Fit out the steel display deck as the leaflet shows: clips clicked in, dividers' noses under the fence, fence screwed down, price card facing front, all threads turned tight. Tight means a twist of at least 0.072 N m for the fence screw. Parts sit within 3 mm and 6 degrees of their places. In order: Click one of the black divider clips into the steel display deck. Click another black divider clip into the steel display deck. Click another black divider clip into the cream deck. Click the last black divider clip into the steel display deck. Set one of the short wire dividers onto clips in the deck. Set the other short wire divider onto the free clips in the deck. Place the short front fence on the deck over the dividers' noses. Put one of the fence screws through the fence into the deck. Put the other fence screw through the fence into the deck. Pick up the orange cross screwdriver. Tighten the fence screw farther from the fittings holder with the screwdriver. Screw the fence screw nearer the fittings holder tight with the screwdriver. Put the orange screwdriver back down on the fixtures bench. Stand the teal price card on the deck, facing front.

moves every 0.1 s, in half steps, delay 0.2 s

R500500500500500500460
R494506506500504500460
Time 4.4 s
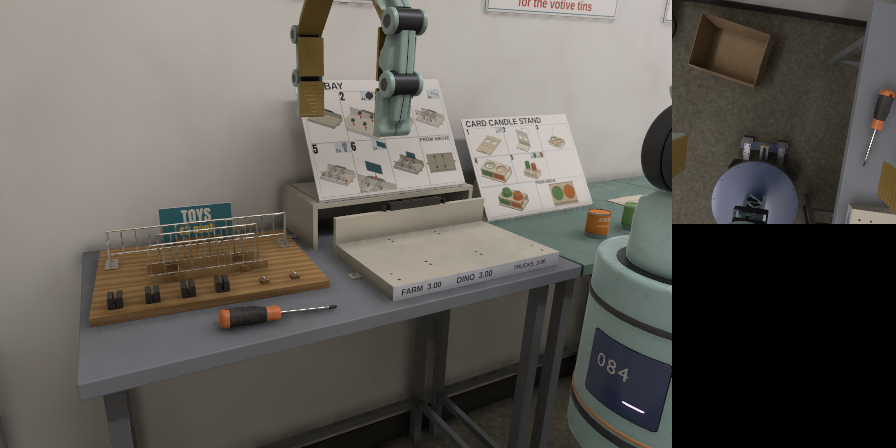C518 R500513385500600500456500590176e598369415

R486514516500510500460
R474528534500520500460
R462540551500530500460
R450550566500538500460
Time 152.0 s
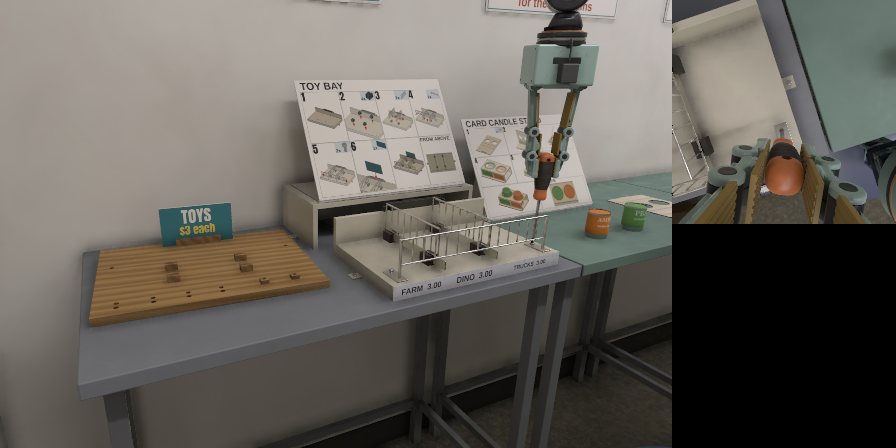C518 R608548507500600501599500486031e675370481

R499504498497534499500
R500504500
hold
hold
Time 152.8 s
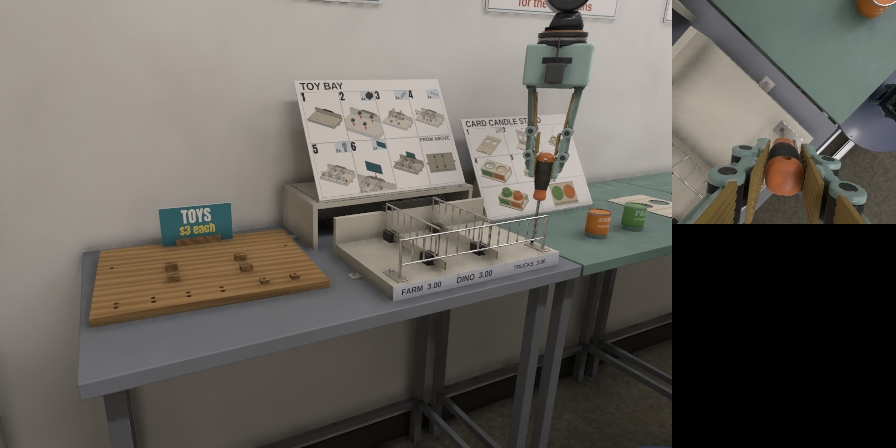C518 R608548507500600500588500452031e678370480

R498414501
R500432500
R500458500
hold
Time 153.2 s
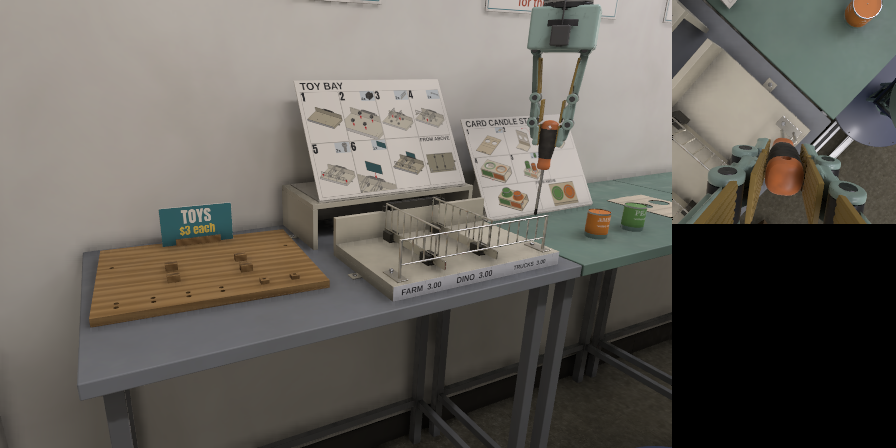C518 R608527507500600500587500451031e693366474

hold
hold
B501500500
B508500500
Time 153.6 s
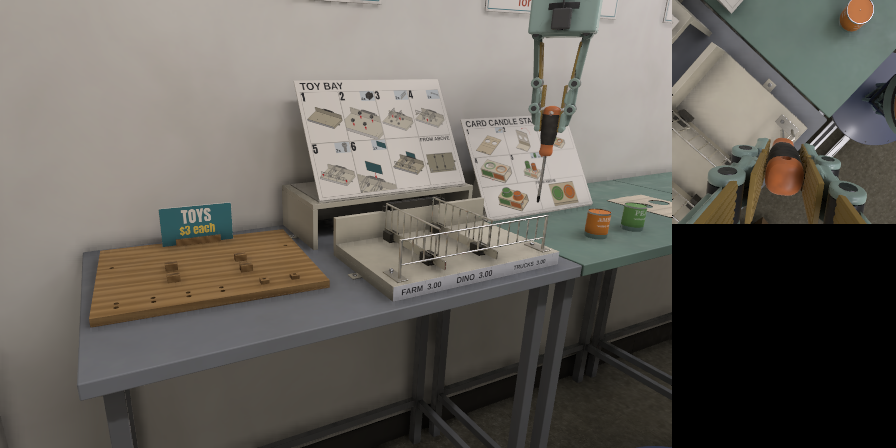C518 R608524507500600500587500451031e694366474

B520500500
B534499500
B546499500
B555500501
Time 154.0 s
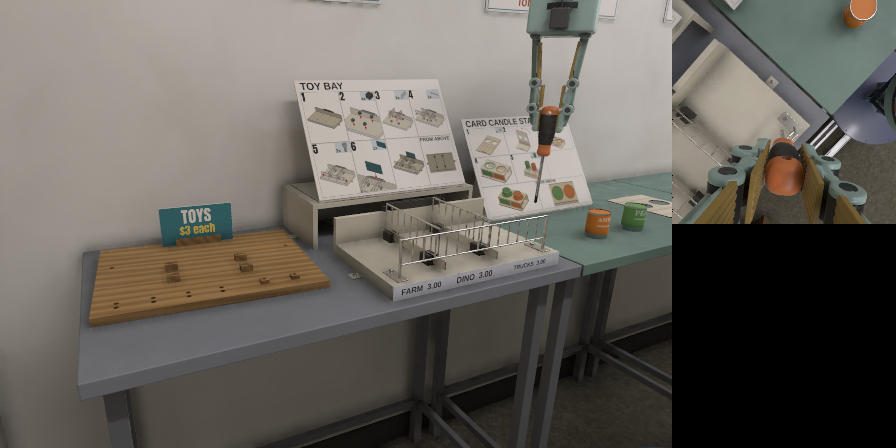C518 R605524506499600499587500451031e691366472

B559501501
B558500500
B553499500
B544500500
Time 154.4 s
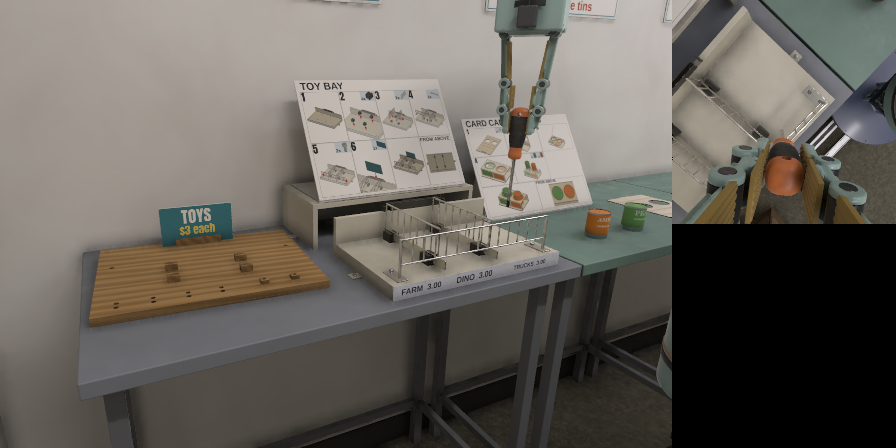C518 R585524496500600500587500451031e672366463

B533500500
B519500500
hold
hold
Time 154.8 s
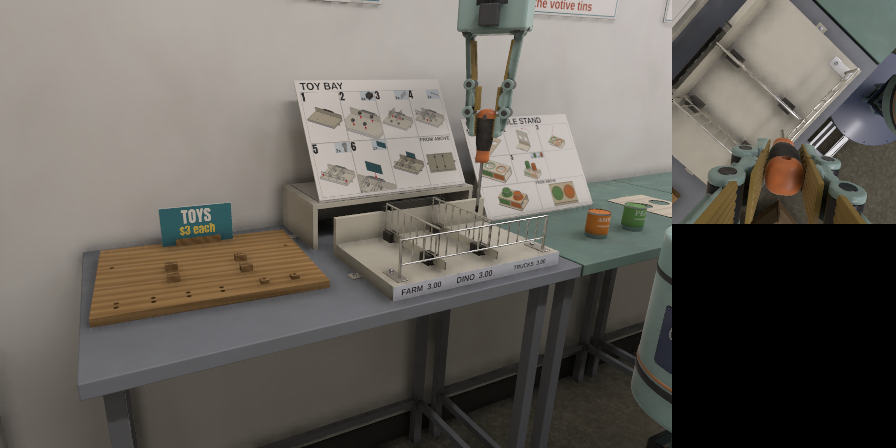C518 R567524487501600501587500451031e652366454

hold
hold
hold
R496498498500490500500
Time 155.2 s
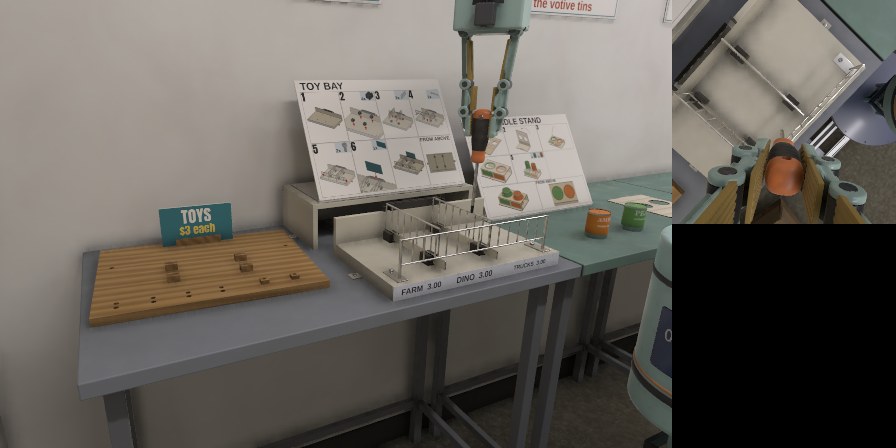C518 R567524487500600500587500451031e653366454

R488498493500480500500
R480498491500464500500
R472498487500448500500
R471500488498438501500
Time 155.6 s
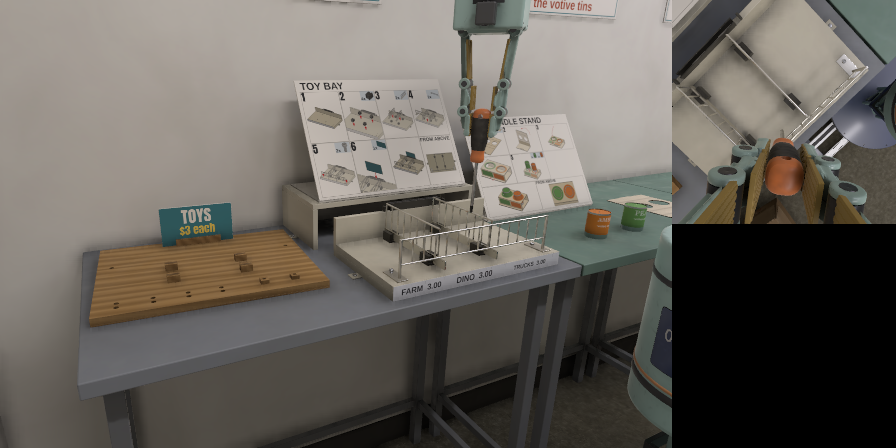C518 R565524486500600500592500460031e652366454

R467500486498436501500
R465502487498436501500
R465502487498434501500
R465502487498434501500
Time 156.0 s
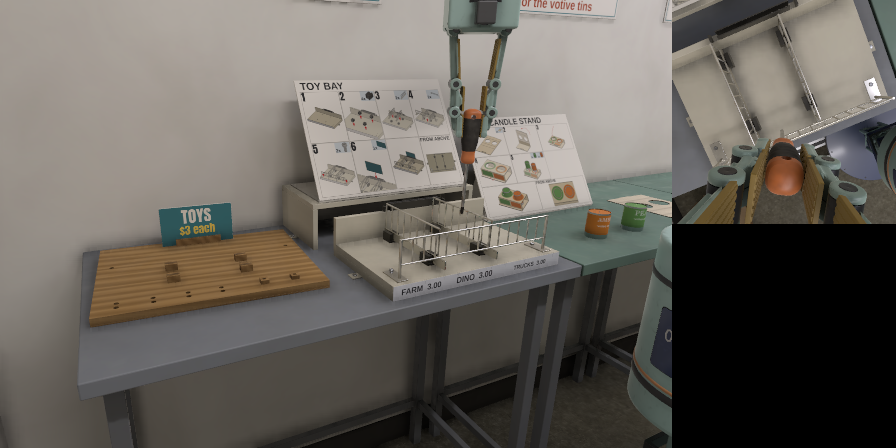C518 R559524484501600500600499504031e646367455

R467502483499434503500
R465502482499436503500
R460502483499434503500
R448504479498434501500
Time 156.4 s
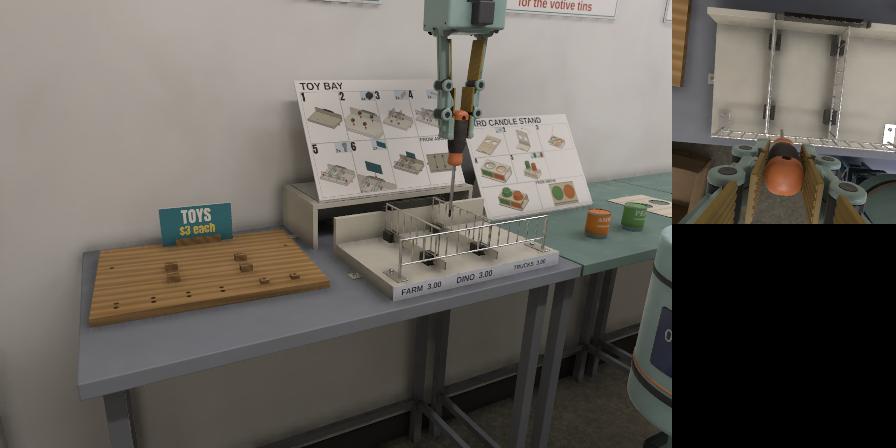C518 R553524481501600500589499545031e642368455

R441506476498434501500
R438510474498434501500
R441516472499436503500
R449526473499436503500
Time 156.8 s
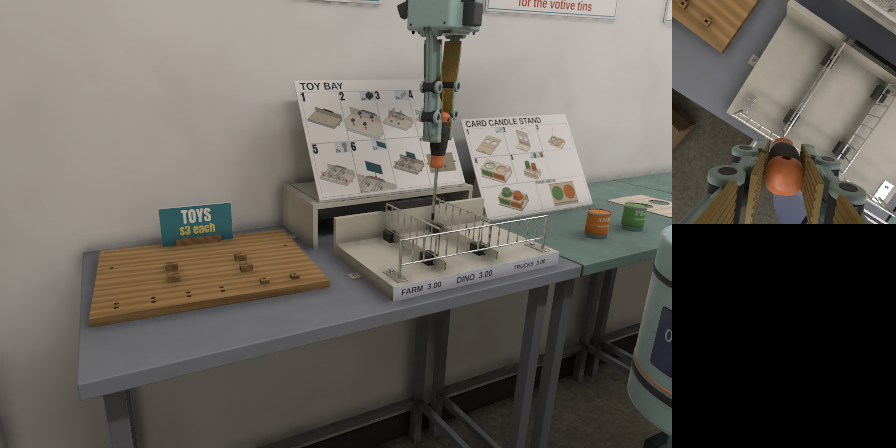C518 R542525477501600500558499581031e634370455

R455538479499434503500
R467548486498434504500
R471550488498436504500
R474548489498438504500
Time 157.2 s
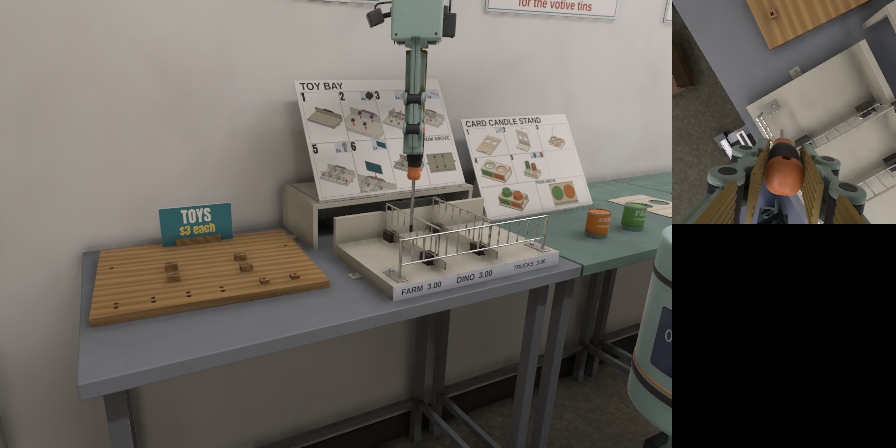C518 R531531471502600501514499599031e622373455

R474546489499442503500
R479534490501454502500
R484522494500470500500
R492508498498486501500
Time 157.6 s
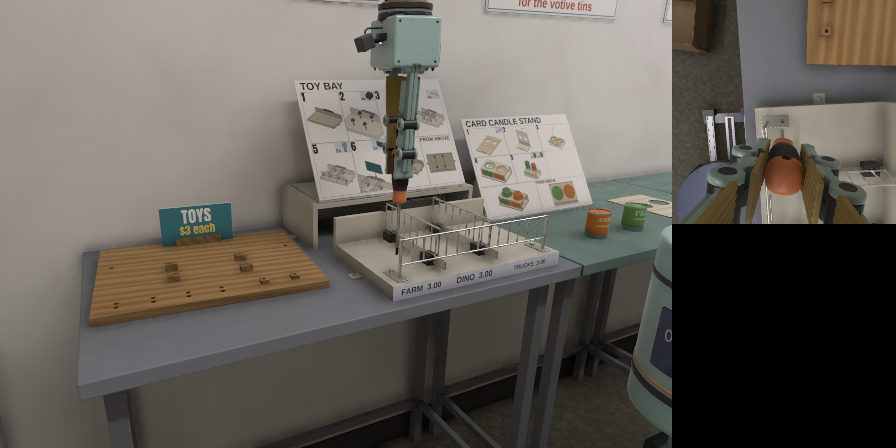C518 R525541469500600500469500595031e612377456

hold
R503498501
hold
hold
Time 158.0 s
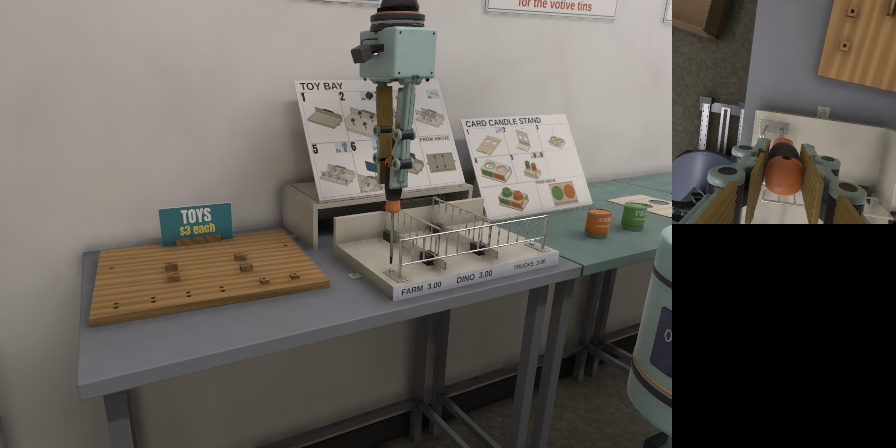C518 R523544468501600499456501590031e608379456

R499500498502500499500
R499504498
R502510499
R503514501
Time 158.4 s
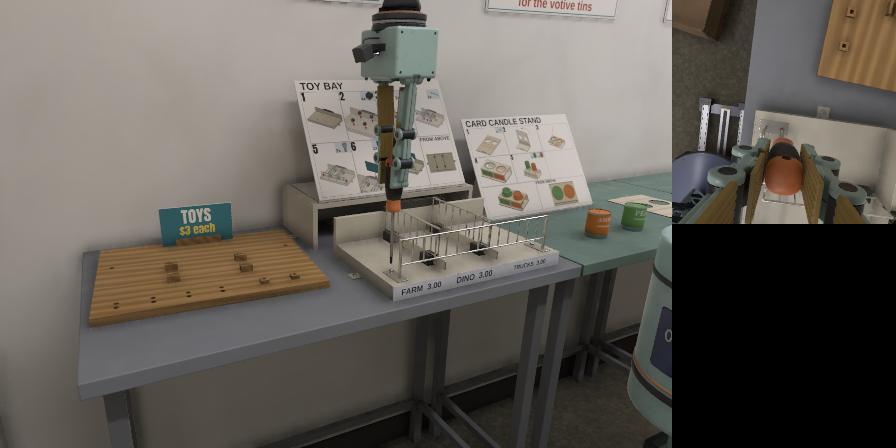C518 R523544468500600500456500590031e608379456

R502512499
R500510500
R500510500
R500510500
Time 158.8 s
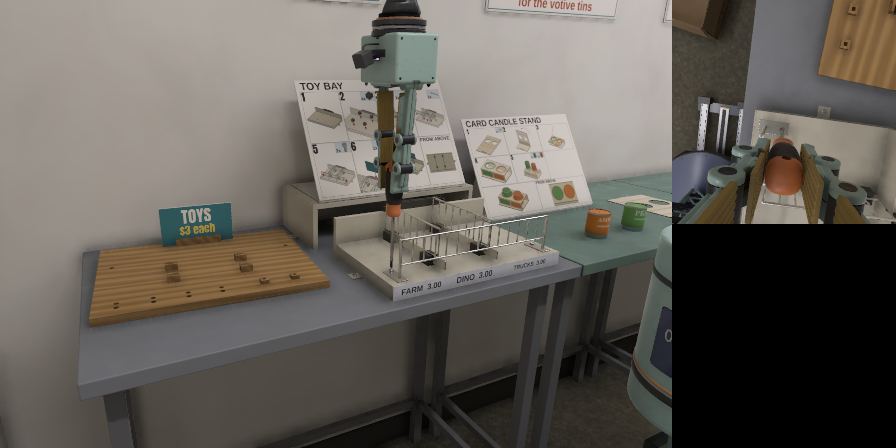C518 R523546468500600500456500590031e607379456

hold
hold
R501504502500534500500
R504504502501568502500
